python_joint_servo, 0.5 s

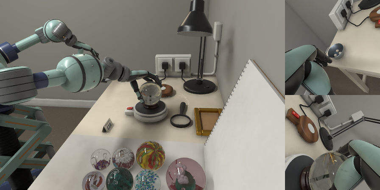R joints -26 110 22 105 55 -37 28, 600 -498 101, 35 -42 -84, 93 29 24, 95, tips 16 -7 124, 21 107 124, 4 101 126, -12 96 122. L joints 105 14 -81 103 69 -98 86, 508 -46 143, 0 0 -100, -100 0 0, 96, tips 15 12 123, 21 -106 124, 4 -106 125, -13 -107 122. Torso joints 165. Camera 137 -1175 509, 48 76 -45, 83 -56 -6
right.servo_j([-0.462, 1.922, 0.385, 1.832, 0.961, -0.644, 0.488])
right.gripper.move(0.095)
right.move_thumb(0.016, -0.007, 0.124)
right.move_index(0.021, 0.107, 0.124)
right.move_middle(0.004, 0.101, 0.126)
right.move_ring(-0.012, 0.096, 0.122)
left.servo_j([1.831, 0.238, -1.414, 1.800, 1.202, -1.711, 1.507])
left.gripper.move(0.096)
left.move_thumb(0.015, 0.012, 0.123)
left.move_index(0.021, -0.106, 0.124)
left.move_middle(0.004, -0.106, 0.125)
left.move_ring(-0.013, -0.107, 0.122)
torso.move(0.165)

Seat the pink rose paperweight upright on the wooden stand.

right.servo_j([-0.452, 1.922, 0.383, 1.837, 0.972, -0.648, 0.483])
right.gripper.move(0.080)
right.move_thumb(0.014, 0.043, 0.123)
right.move_index(0.019, 0.083, 0.129)
right.move_middle(0.005, 0.083, 0.125)
right.move_ring(-0.010, 0.092, 0.123)
left.servo_j([1.831, 0.241, -1.413, 1.805, 1.203, -1.712, 1.508])
